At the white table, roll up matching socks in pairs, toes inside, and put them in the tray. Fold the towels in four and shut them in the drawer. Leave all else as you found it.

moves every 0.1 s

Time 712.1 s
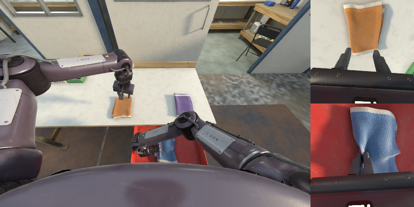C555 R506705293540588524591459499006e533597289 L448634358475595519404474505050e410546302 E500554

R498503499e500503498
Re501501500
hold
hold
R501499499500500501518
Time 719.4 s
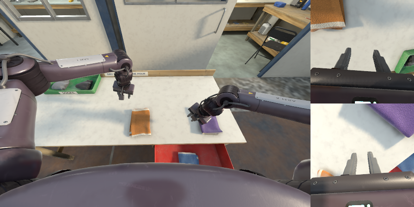C555 R554648325486596525561528426024e620553269 L447633358475595519404474505050e408546303 E500554

hold
hold
hold
hold
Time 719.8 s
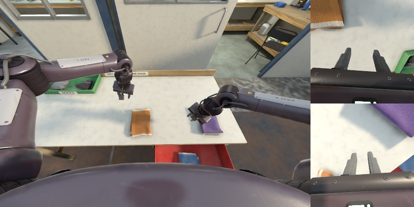C555 R554648325486596524561528426024e621553268 L447634358475595519404474505050e410546302 E500554

hold
hold
R498499499500502501524 L500500499500500500497
R496500498499504501500 L501501499e505497502
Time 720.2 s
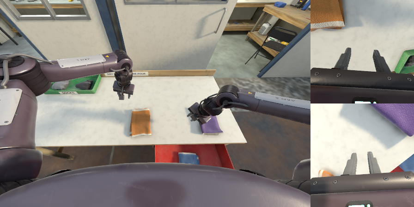C555 R553648325486596525559528424024e621553269 L447634358475595519404474505050e410546302 E500554

R494500496499506502500 L503502498e507496503
R492500495499509503500 L505502498e508495503
R491500494498512504500 L507502498500499499500e508496503
R489500493498514505500 L508502498e508498503
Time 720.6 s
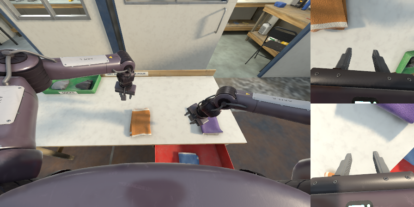C555 R550648323485596524545529416048e620554269 L450635358476595518403475504047e412544303 E500554

R488500493498515505500 L508503498500499499500e510498504
R488500493498515505500 L507504498e509497503
R488500493498515505500 L508503498
R488500493498515505500 L508503498500500499500
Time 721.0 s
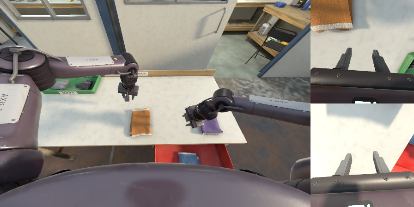C555 R545648320483595525522528407048e619555271 L454637357476595518403475504047e416542304 E500554

R488500494498515505500 L508503497500499499500
R488500493498515506500 L508504497
R488500493498515506500 L508504498
R489500493498515505500 L508503498501499499500
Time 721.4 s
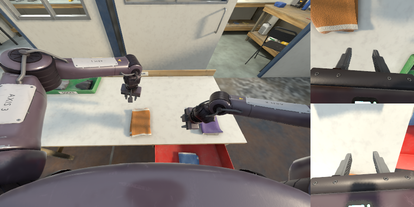C555 R540649318481595526497526404048e618557272 L458639357477596518403476502047e418544305 E500554

R488500493497515505500 L508503498
R488500494497515505500 L508503497500500499500
R488500494498515505500 L508503498
R488500493498515505500 L508504498500499499500
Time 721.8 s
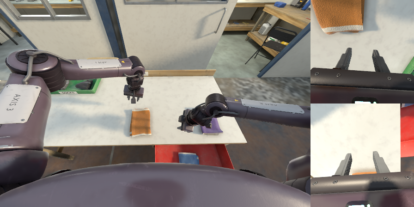C555 R535649315480594527473521406048e617559274 L462641356478596518403477502047e421545306 E500554

R488500493498515505500e494502508 L508504497
R488500493498515505500 L508503497500499499500
R488500494498515505500 L508503498
R488500493498515506500 L508503498
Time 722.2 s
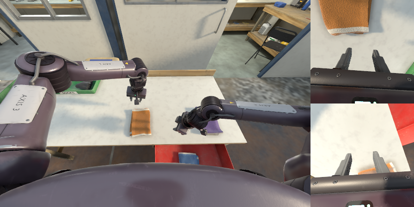C555 R530650313479593529450515415048e615561277 L466643356479596518402478501047e423547307 E500554

R487500494498515506500 L508503498
R486501494497515505500 L508504497500499499500
R482501496497515505500 L508505496
R478501497497515506500 L508505496500499500500
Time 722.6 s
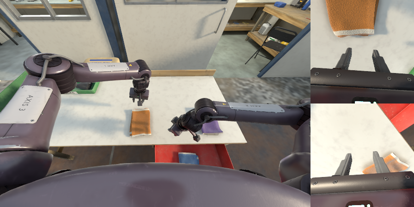C555 R523650311478593530431507428048e611564281 L470645355479596517402479500047e426549308 E500554

R476502497497514506500 L509505496500498501500
R475502498497514506500e480507518 L509506495500498501500
R474502499496515506500 L509506494500499501500
R473502499496515507500 L509506494500498501500
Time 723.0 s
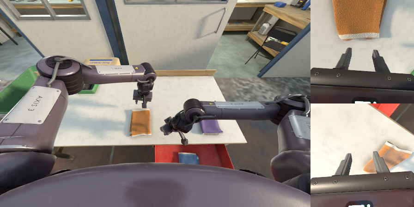C555 R512651311476592530416496445048e603568288 L474647353477596516403477497047e431551309 E500554

R473502498496514507500 L509506495e514502502
R473502499496514506500 L510506494500499501500
R473501499497514506500 L510505494500498501500
R474502499497514506500 L509506494500498501500
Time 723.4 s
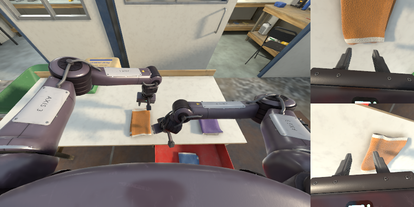C555 R500653311473591531407485465048e594574293 L478650351475596516403476494047e437552309 E500554

R474502499496514506500 L509506495
R474502498496514506500e479510508 L509506495500499501500
R477501499497513506500 L508505495501498501500
R481501499498510505500 L507504495
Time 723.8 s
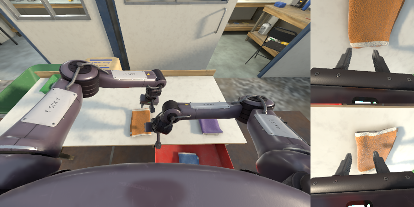C555 R490654311472591531404475486048e585579296 L483653349474595516404475492047e442555309 E500554

R487501499499507503500 L504503496500499500500
R492500499499504502500 L502501498
R496500499 L501500499
R498499499
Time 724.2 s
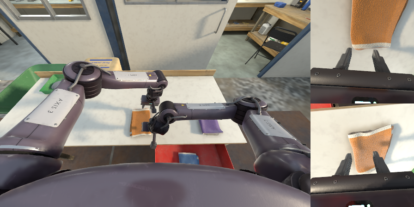C555 R487654311471590532404472491048e582581296 L484654349474595515404475492047e443556309 E500554

R499499499500500500500
R500499499
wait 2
L498499499
hold
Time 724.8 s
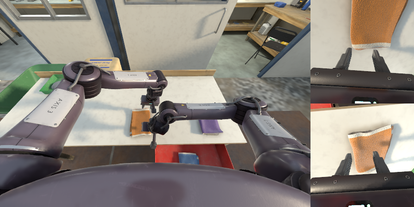C555 R487654311471590532404472491048e582581296 L483654349474595515404475492047e443556309 E500554

hold
L499499498
hold
hold
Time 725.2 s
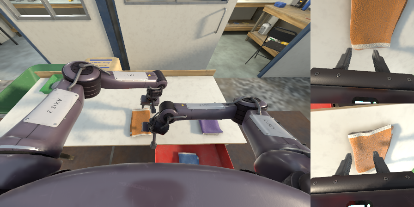C555 R487654311471590532404472491048e582581296 L483654349474595515404475492047e443556309 E500554

R501505500500501499500 L502505500
R502511501501502498500 L504512501500501500500
R503517502501502498500 L506518501500502500500
R503520503500502498500e497504499 L507520501
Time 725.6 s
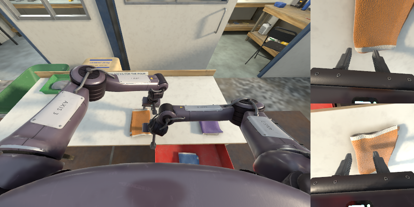C555 R488660312474591533403475494048e581583296 L485660350474595515404475493047e446559309 E500554

R503519501500501498500 L505519501500501500500
R501515500 L502516500
R500513499 L500513499
R500512499 L500511498
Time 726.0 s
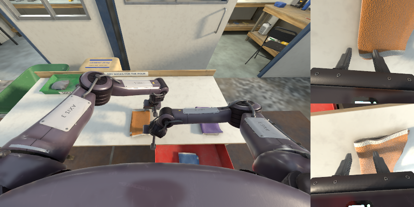C555 R489667313476591533403476494048e580585295 L486667350474595515404474494047e449564308 E500554

R500510499 L499509499
R500507499 L499507499
R499503499 L499504499
hold
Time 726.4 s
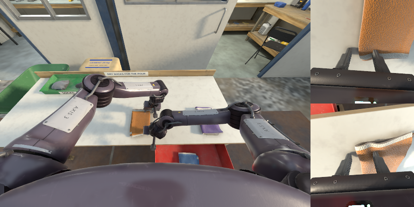C555 R489670313476591533403476494048e580586294 L486670350474595515404474494047e450566307 E500554

hold
hold
R498499499500500502488 L498499499500500502489
R497499499500500503500 L497499498500500503500
R498500499500500504500 L498499498500500504500
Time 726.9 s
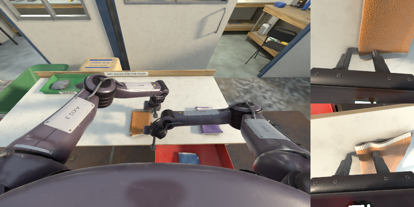C555 R488670313473591533404474494048e581586294 L486670350472595515404472494047e452566307 E500554

R497500499500500504500 L497499498500500504500
hold
hold
R499499499
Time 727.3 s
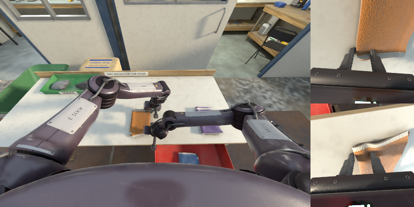C555 R487670313470590533405470494036e583586293 L485670350468594515405469494036e454567307 E500554

L499499499
hold
hold
R499500499499500502490 L498500499500500502491
R498500499499500505500 L497500499500500505500
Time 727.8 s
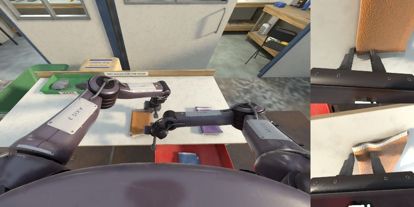C555 R487670312469589532405469494036e584586293 L485670350467593515406468494036e455567306 E500554

R498500499500500505500e508497498 L497499498500500506500
R498500498500500505500e506497499 L498499498500500505500
hold
L499499499500500501497
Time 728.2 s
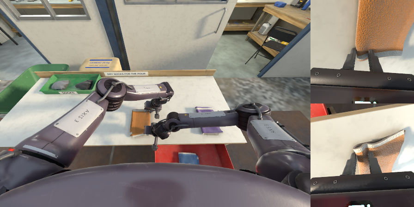C555 R486670312463587532407463495027e586585292 L484670350461591515408461494027e459568305 E500554

hold
hold
hold
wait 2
R499499499500500502493 L498500499500500502495
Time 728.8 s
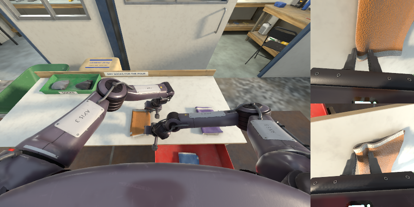C555 R486670312463587532408462494026e586585292 L484670350460590515408460494024e460568305 E500554

R498499499500500505500 L498500499500500504500
R499499499500500505500 L498499499500500505500
R499499500500500505504 L499499498500500505500
hold
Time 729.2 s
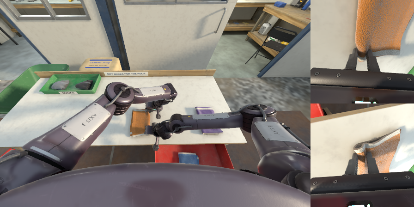C555 R486669312456584532411456495020e589585290 L484670350453587515412454494020e466570302 E500554

hold
hold
L498499499
hold
hold
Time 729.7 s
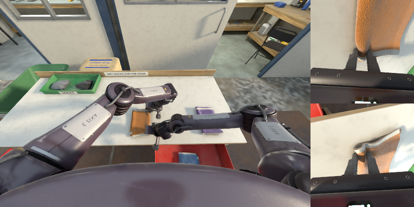C555 R486669313456584532411455495021e590585290 L484670350453587515412454494020e467571302 E500554

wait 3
L498500498
R499500500
hold
hold
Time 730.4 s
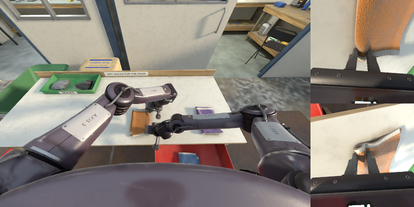C555 R486669313456584532411455495021e590585290 L484670350453587515412454494020e466571302 E500554

hold
R499499499500500500490 L498499499500500500490
R499499499500500500490 L498499499500500500490
R499500499500500500490 L499500498500500500490
R499500499500500500491 L499500498
R500500499500500500494 L498500499500500500493
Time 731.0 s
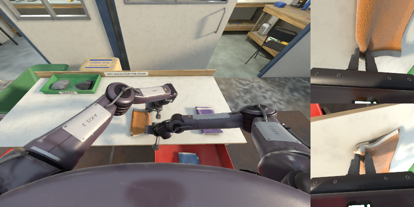C555 R486669313456584532411455495011e590585290 L484670350453587515412453494013e467571302 E500554

R499500499500500500495 L498500499500500500494
hold
hold
hold
hold
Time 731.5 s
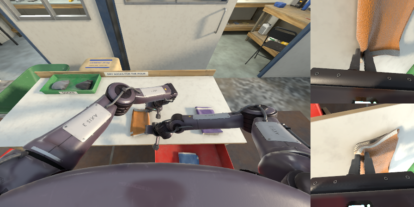C555 R486669313456584532411455495009e590585290 L483669350453587515412453494008e467571302 E500554

R500501499500500499500
hold
R499501500
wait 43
R499499499 L499499499500501499500
R498497499 L498496499500501498500
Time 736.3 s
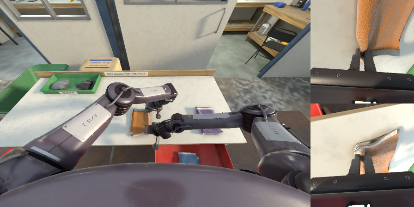C555 R486669313456584532411455495009e590585290 L483669350453587515412453495008e466570303 E500554

R496493499 L496492499500500497500
R495488499 L494488499500500496500
R494485499500501500500 L494484498500501496500
R493483498e496494506 L493481498500501497500
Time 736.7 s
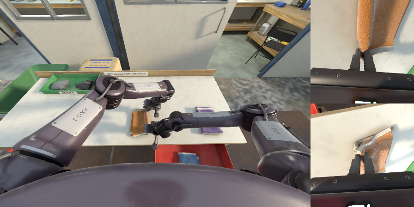C555 R484664312456584532411455495008e589584291 L482664350457589515410458495008e458565306 E500554

R492481497 L492480497500501497500
R490478497500501500500 L492478497500501496500e478481506
R489477497 L491476497500501496500e480474505
R489475496500501499500 L490475496500501496500e482471504
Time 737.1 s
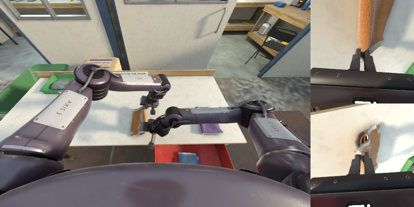C555 R480655312456584532411455496008e586582294 L479655349463591516407463497008e448556309 E500554

R489475495500502499500 L490475495500501496500
R489475495e486502506 L490475495500501497500e481477501
R489477495500501499500e486509503 L490477495500501497500e483479499
R491479496500501499500e485511501 L492478496500501497500e485480498
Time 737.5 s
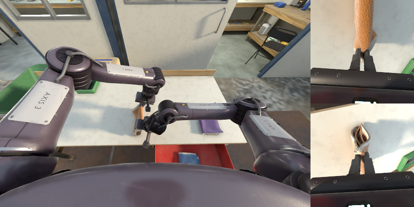C555 R476644310458585533410456498008e581583296 L475644348468593517405467498007e439544309 E500554

R493484497e488509500 L494484497499501498500e491484498
R495490498e492506499 L496490498e496489498
R498495499500501500500e496503499 L499495499500500499500e499495499
R500498499
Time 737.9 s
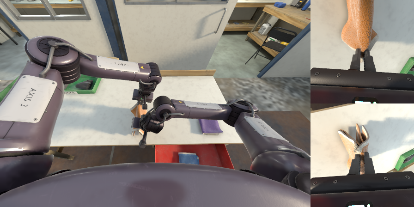C555 R474640310459585533410456499008e577586296 L473640347470594517405470499007e436539308 E500554

hold
hold
L500499498
hold
